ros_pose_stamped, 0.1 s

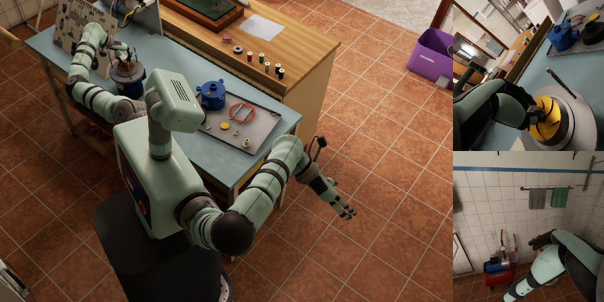R 368 -391 481, 68 -20 -71, -26 -96 2, 81, tips 13 -10 103, 18 89 104, 3 90 105. L 171 751 189, 0 0 -100, -100 -2 0, 11, tips 21 -29 104, 19 -52 105, 5 -52 105. Base. Camera -208 -745 1438, 32 53 -79, 86 -51 1
right_pose: {position: {x: 0.3677, y: -0.3909, z: 0.4806}, orientation: {x: 0.916, y: -0.120, z: 0.378, w: 0.059}}
right_gripper: {position: 0.0806}
right_thumb: {thumb_x: 0.0126, thumb_y: -0.0103, thumb_z: 0.1033}
right_index: {index_x: 0.0178, index_y: 0.0890, index_z: 0.1043}
right_middle: {middle_x: 0.0034, middle_y: 0.0897, middle_z: 0.1053}
left_pose: {position: {x: 0.1708, y: 0.7505, z: 0.1894}, orientation: {x: 0.713, y: -0.701, z: 0.001, w: 0.001}}
left_gripper: {position: 0.0109}
left_thumb: {thumb_x: 0.0214, thumb_y: -0.0288, thumb_z: 0.1039}
left_index: {index_x: 0.0195, index_y: -0.0524, index_z: 0.1051}
left_middle: {middle_x: 0.0051, middle_y: -0.0523, middle_z: 0.1046}
base: {forward: 0.0000, left: 0.0000, turn_left: 0.000}

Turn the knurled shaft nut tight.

right_pose: {position: {x: 0.3684, y: -0.3911, z: 0.4805}, orientation: {x: 0.917, y: -0.120, z: 0.377, w: 0.058}}
left_pose: {position: {x: 0.1723, y: 0.7508, z: 0.1894}, orientation: {x: 0.575, y: -0.818, z: -0.001, w: 0.002}}
left_gripper: {position: 0.0000}
left_thumb: {thumb_x: 0.0198, thumb_y: -0.0540, thumb_z: 0.0916}
left_index: {index_x: 0.0177, index_y: -0.0389, index_z: 0.1000}
left_middle: {middle_x: 0.0047, middle_y: -0.0413, middle_z: 0.0994}
base: {forward: 0.0000, left: -0.0001, turn_left: 0.000}
